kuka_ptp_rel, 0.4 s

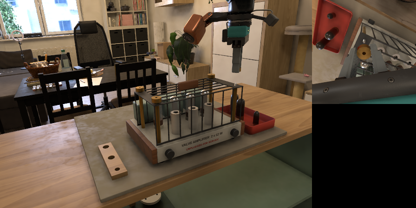R joints 52 1 89 0 90 -69, 429 -479 255, 0 0 -100, -28 96 0, 26. Camera 146 177 399, 65 -67 -35, -73 -68 -6

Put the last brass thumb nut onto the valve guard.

PTP_REL {A1 0.06, A2 0.04, A3 -0.08, A4 0.11, A5 0.15, A6 -45.77}
GRIP(0.0)
